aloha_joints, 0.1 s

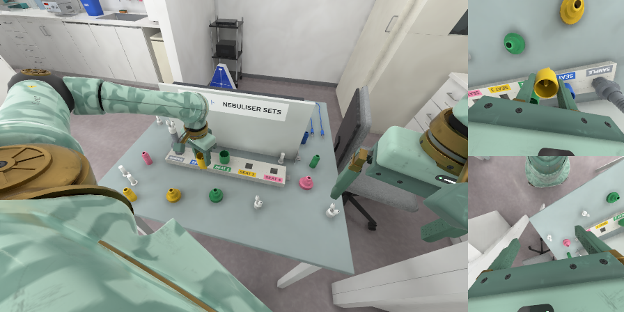R joints 125 23 -97 117 146 -99 114, 344 -47 330, 0 0 -100, -12 99 0, 110. L joints 80 80 -93 118 105 -89 65, 368 391 107, 0 0 -100, 1 100 0, 41. Torso joints 361. Base. Head 39 48. Camera 119 50 576, 52 42 -74, 63 -78 0
[1.390, 1.398, -1.620, 2.056, 1.825, -1.553, 1.134, 0.37, 2.185, 0.395, -1.698, 2.036, 2.556, -1.725, 1.991, 1.00, 0.361, 0.000, 0.000, 0.000, 0.676, 0.839]

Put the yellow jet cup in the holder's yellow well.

[1.474, 1.232, -1.650, 1.968, 1.879, -1.613, 1.151, 0.34, 2.185, 0.397, -1.697, 2.036, 2.557, -1.725, 1.990, 1.00, 0.361, 0.000, 0.000, 0.000, 0.676, 0.839]
